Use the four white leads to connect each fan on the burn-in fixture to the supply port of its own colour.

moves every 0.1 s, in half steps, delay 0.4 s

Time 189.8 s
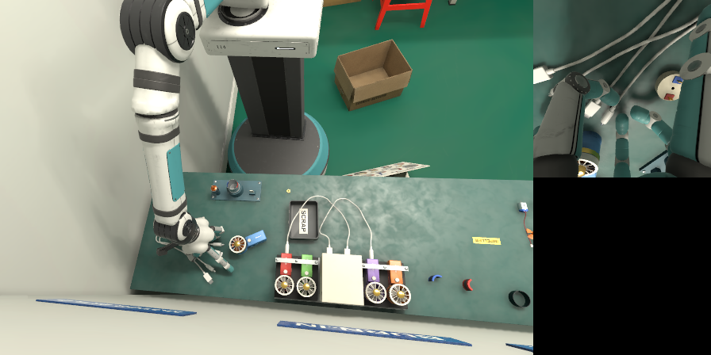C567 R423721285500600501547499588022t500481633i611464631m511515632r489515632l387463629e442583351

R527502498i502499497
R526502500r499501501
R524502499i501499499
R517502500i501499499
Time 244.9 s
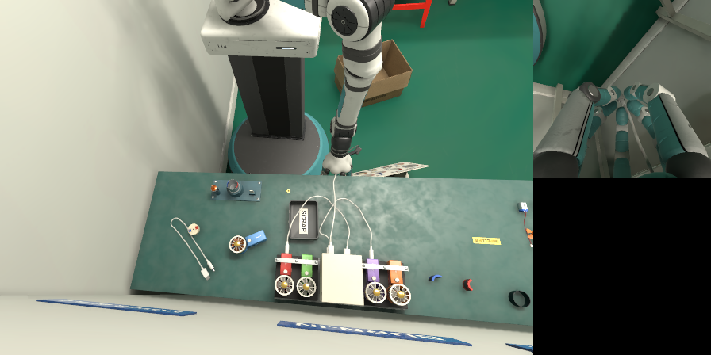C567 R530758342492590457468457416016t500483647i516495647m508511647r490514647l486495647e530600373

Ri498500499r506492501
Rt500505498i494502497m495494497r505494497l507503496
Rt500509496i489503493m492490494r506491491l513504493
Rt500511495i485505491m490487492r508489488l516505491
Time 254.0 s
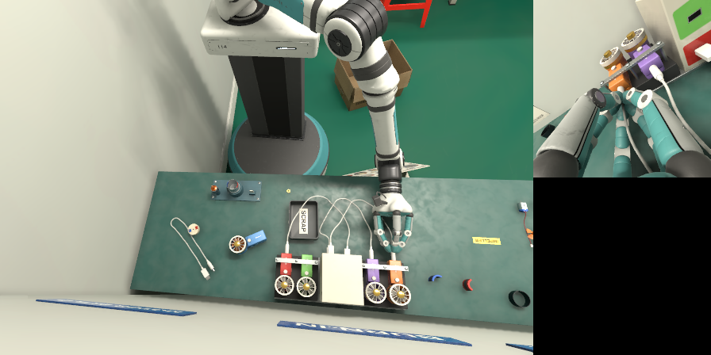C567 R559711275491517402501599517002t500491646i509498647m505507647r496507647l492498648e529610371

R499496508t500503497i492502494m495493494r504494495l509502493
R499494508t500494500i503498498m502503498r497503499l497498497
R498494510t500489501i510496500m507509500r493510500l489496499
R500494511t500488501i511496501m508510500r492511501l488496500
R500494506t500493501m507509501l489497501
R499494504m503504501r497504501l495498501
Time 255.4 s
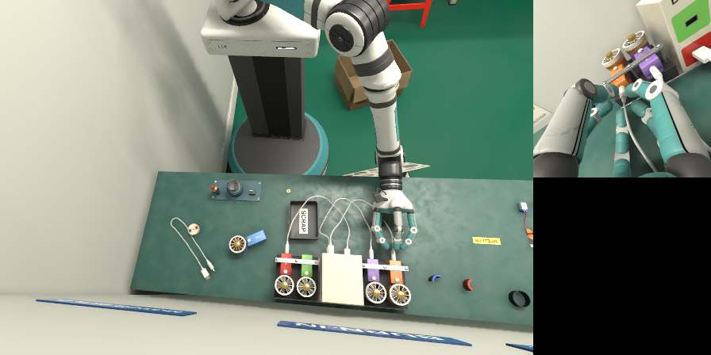C567 R559709277492517402501598517026t500479647i520493647m513517647r488517647l480493647e530608372

R499492504
R498472510502504505500
R500446517506506511500
R500424528511508515500
R495414539514510519500
R487412553518512520500
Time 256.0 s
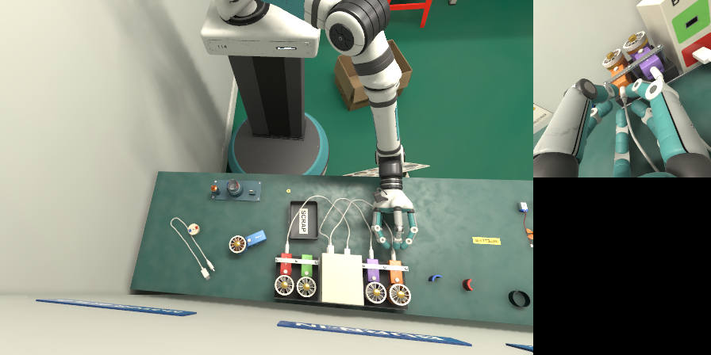C567 R559709277492517402501598517026t500479647i520493647m513517647r488517647l480493647e530607372

R483416562520510521500
R482426562518508520500
R482440555515508517500
R485454542513506512500
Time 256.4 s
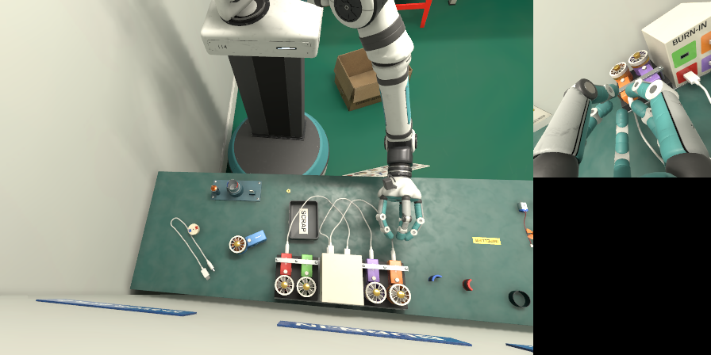C567 R559695283484523404492597525026t500479647i520493647m513517647r488517647l480493647e531591376

R490466530508504507500
R493482517505502504500
R495494507
hold
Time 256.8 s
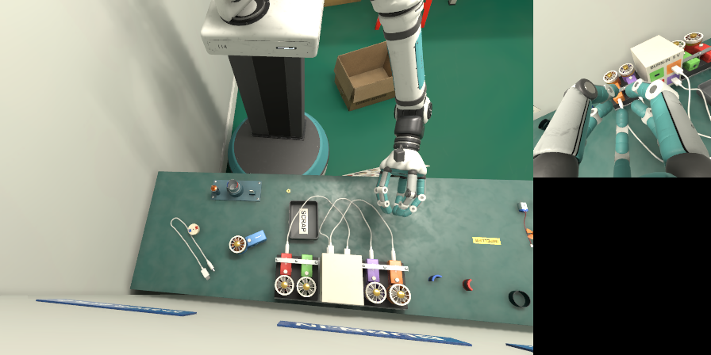C567 R555679295475532409480591538026t500479647i520493647m513517647r488517647l480493647e529571384

hold
hold
Rt500490503i513496504m506508503r494508503l487496504
Rt500468506i543486506m519526506r481526506l457486506
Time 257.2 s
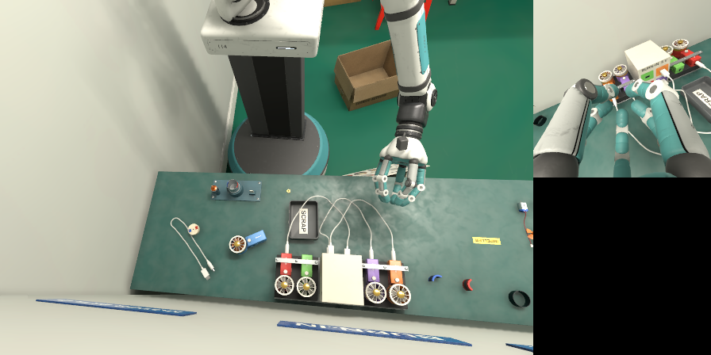C567 R554675299472535411478588542026t500479647i520493647m513517647r488517647l480493647e528566387

Rt500449504i575476493m531543504r469543504l425476493
Rt500447498i574476482m534546497r468544498l426476482
Rt500463494i549484480m524534493r476533493l451484480
Rt500478494r487518494l478493486
Rt500491497i508497493l491497493
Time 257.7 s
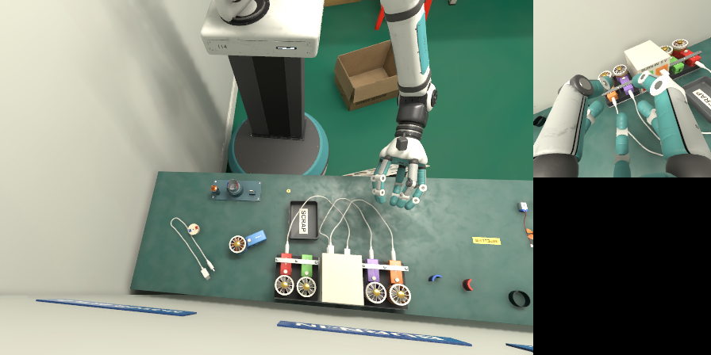C567 R554675299472535411478588542083t500449653i558481654m529539653r471540653l442481654e528566387

Ri508498493l492498493
hold
R495496502t500505500m499499500r500499500
R475494503505506504500t500509500m497496500r503496500
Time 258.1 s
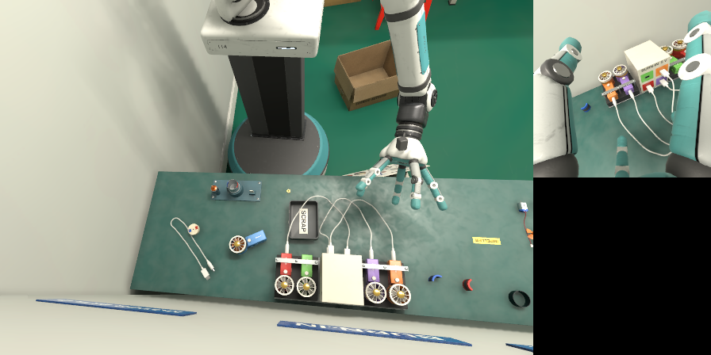C567 R554675299472535411478588542158t500411647i606465635m552571647r449571647l394465635e528566387

R453490505511512509500t500511500m495493500r505493500
R442490505515514510500t500510500m495492500r506492500
R441490507515514510500t500508499m494492499r506492499
R441490507516516509500t500506499m494491499r506492499
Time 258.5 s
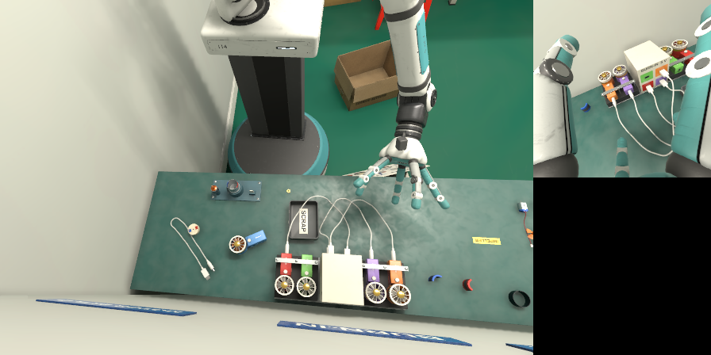C567 R553675299471536411477588542158t500413647i613464629m552572647r448572647l390464632e528566387

R439490506516516509500t500504500m494491500r506492500
R439490506515516506500t500505500m494491500r506492500
R439490506516516504500t500506500m494491500r506491500
R439488506516516504500t500507500m493491500r507491500
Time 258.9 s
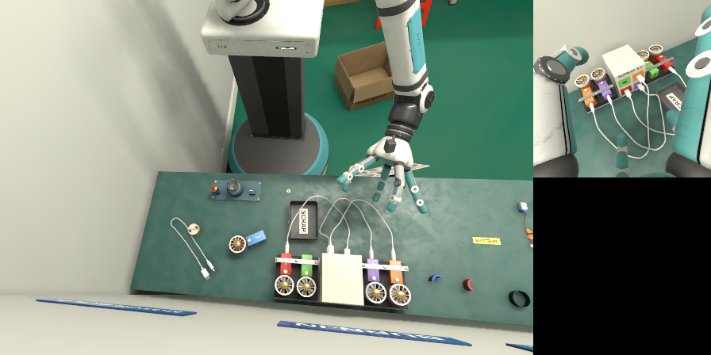C567 R541674300460542419476581554135t500425647i613464629m545562647r455561647l390464632e523562386

R439490506517516505500t500508500m493491500r507491500
R439490506518516503500t500508500m493491500r507491500
R439490506517516500500t500508500m493490500r507490500
R440488504515516500500t500508500m493490499r507490499
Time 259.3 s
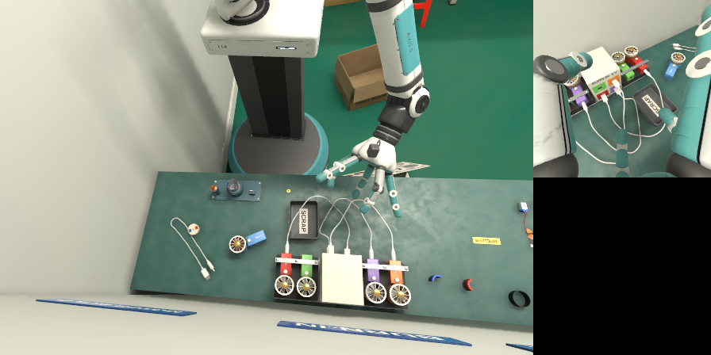C567 R527672301449549430480573566114t500432646i613464629m537551646r463551647l390464632e518557385

R440490504515516500500t500508500m493490495r507490495
R440490504516516498500t500509500m493491491r507490491
R438492503517516496500t500510500m494491489r506491489
R437494501515518495500t500511497m494492491r506492491
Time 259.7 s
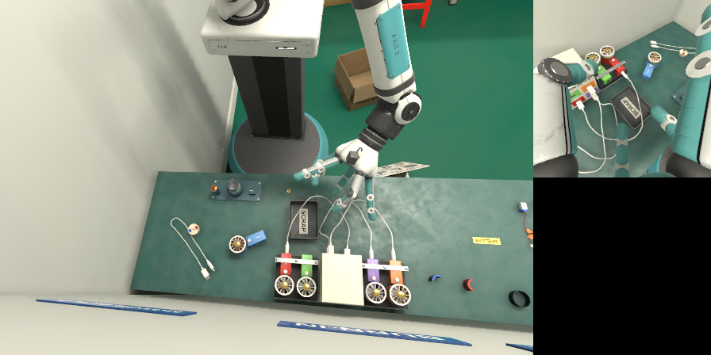C567 R513670302440558445488562578086t500443647i613464629m528539646r472539647l390464632e510552382

R439496497516518493500t500511492m494492494r506492494
R438500492516518493500t500511489m494492497r506491497
R440502489515518491500t500510489m494492499r504495499
R441506485513518490500t500510494m497496500r503495500
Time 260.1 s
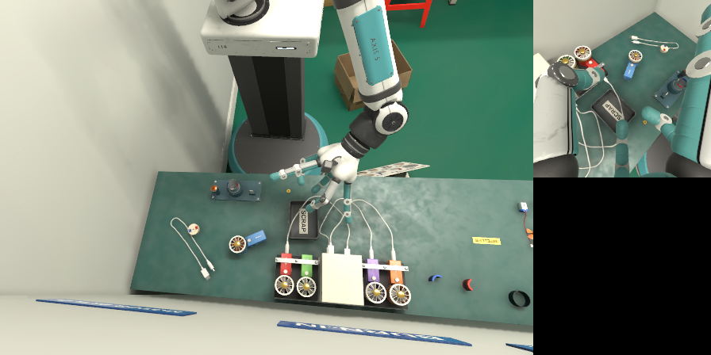C567 R499669303435565460500552585059t500455646i613464629m520527635r480527635l390464632e503549380

R443508481511518489500t500509497m497496500r503496500
R444512478512516487500t500508499m498497500r503496500
R444512478512516487500t500506500
R445512476510516487500t500505500
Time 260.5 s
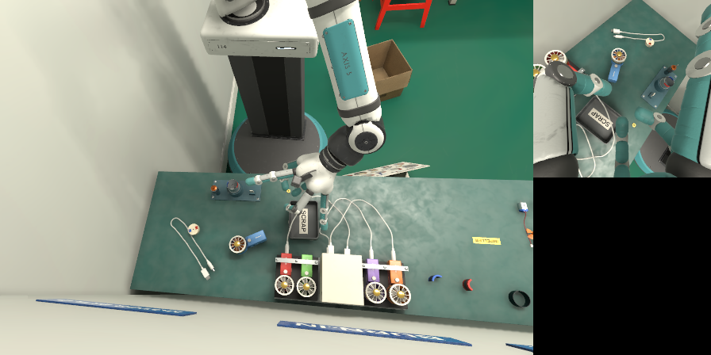C567 R488670301435572475513543589038t500467634i613464629m514519633r486520633l390464632e497549377

R445514476508514486500t500501499r501499499
R445514476506514485500t500503498i498500502m498497498r502497498l499499499
R445514476504514484500t500503500i500499500m499500500r500499500l497499497
R445514476504512484500t500502499i499500501m499499499r501499499l498499498
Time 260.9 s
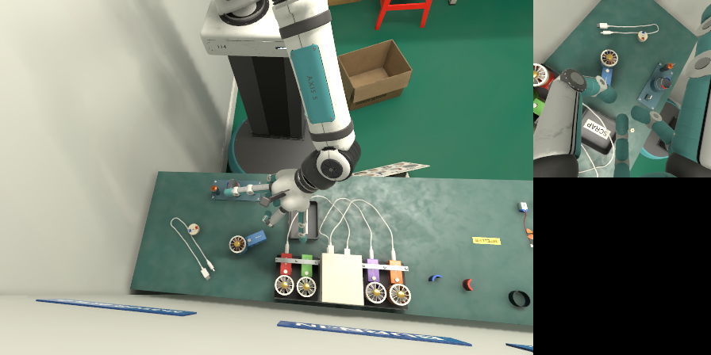C567 R475674295441580491530532590025t500478633i613464629m511516633r489516633l390464632e488552369

R445514476504512484500t500503499i498501502m499498499r502498499l501500500
R445514476502512484500t500500501i500500499m501501501r499501501l497499497
R445514476502510484500t500500501i501500499
R444514478500510483500l496499496
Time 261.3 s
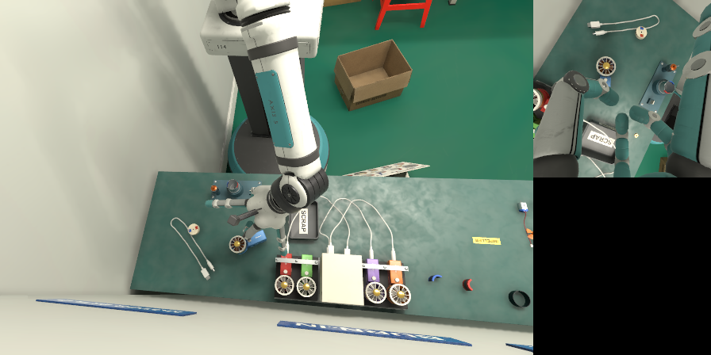C567 R465677290449586500541524588021t500480632i612463629m510514632r489514632l389464631e482554365

R444514478500508483500l497499497
R445514476498508484500
R445514476498508484500
R444514478496508483500l497499497
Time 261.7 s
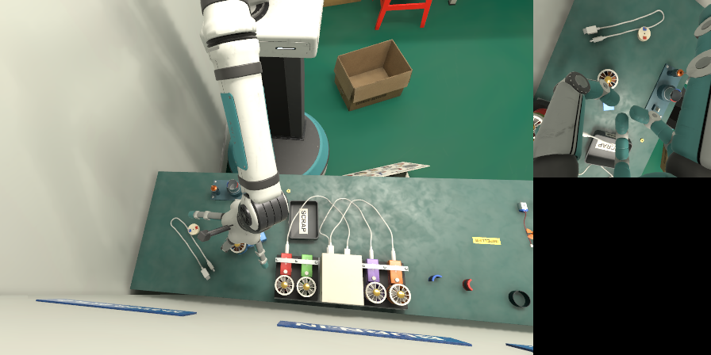C567 R454681284460591506550516585021t500481632i612464630m511515632r489515632l389464631e473559361

R444516478496506483500
R447518476493506484500
R449522477493504484500
R455528478494502483500
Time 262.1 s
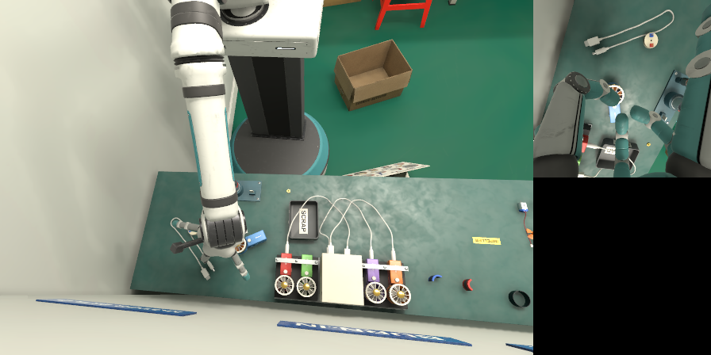C567 R442685279472596508557510581022t500481632i613463629m511515633r489515633l389464631e464564357

R464536477494500483500
R479546478493498484500
R490552483495498485500
R496546488496498488500
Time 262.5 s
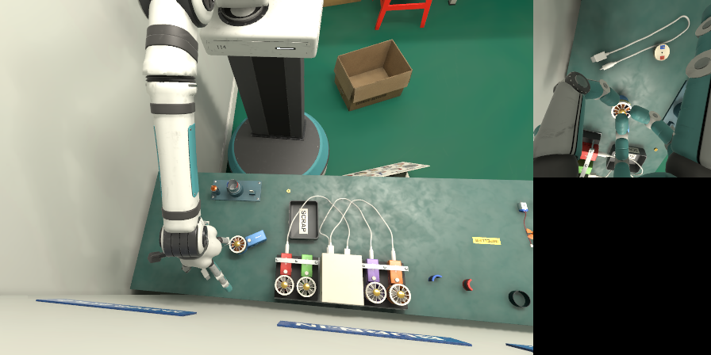C567 R432690273485599505561506579022t500481632i613463629m511515633r489515633l389464631e455570354

R497536490496496490500
R498520495
hold
hold
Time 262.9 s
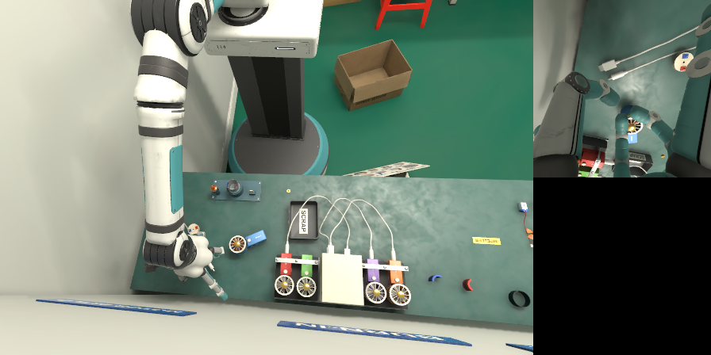C567 R428702268497600502561500579022t500481632i613463629m511515633r489515633l389464631e448582350

hold
R494516510
R489538517500502500500
R485550522
R483550521
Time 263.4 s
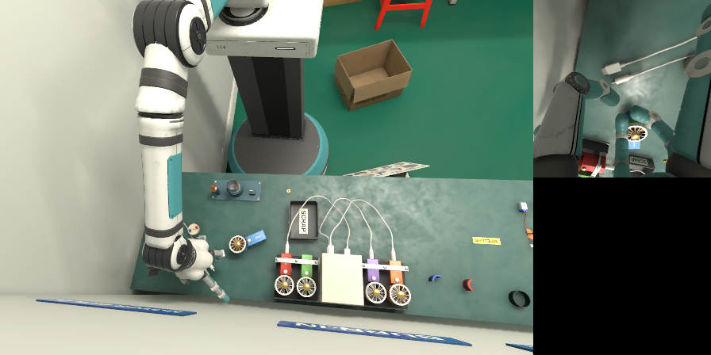C567 R428704267500600500560500580022t500481632i613463629m511515633r489515633l389464631e447584350

R487548516
R493548512
R497538507
R499526502
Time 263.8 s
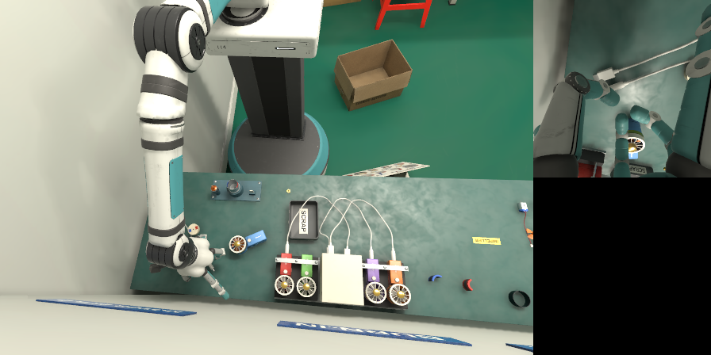C567 R425713270500600501561500580022t500481632i613463629m511515633r489515633l389464631e445589349

R505512493498498499500
R512504487
R516502483500500500500t500499502
R516502483t500498502
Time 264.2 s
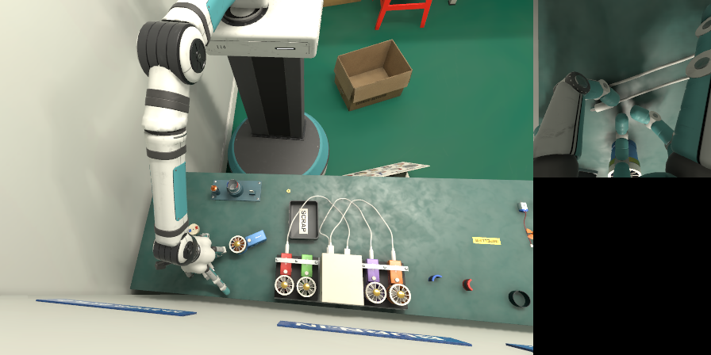C567 R424722272500600501560500580022t500481632i613463629m511515633r489515633l389464631e444594348

R511502489
Rr500501500
hold
Rt500497503
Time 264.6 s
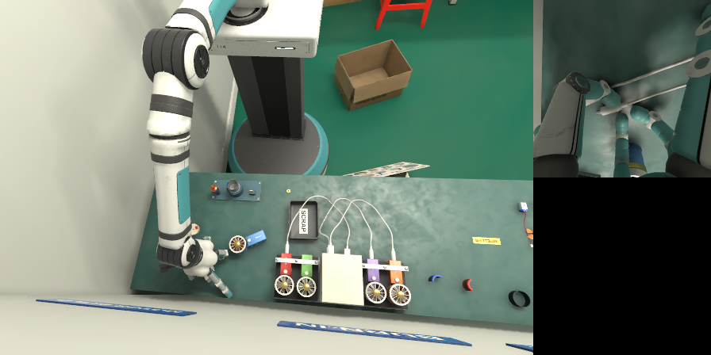C567 R426723269500600500560500580021t500482631i613463629m511515633r489515633l389464631e445597347

Rt500499502m499499500r501499500l499500498
Rt500503501m497496500r503496500
Rt500504501
Rt500504501m497496500r503496500l497499497
Rt500500501m497496500r503496500
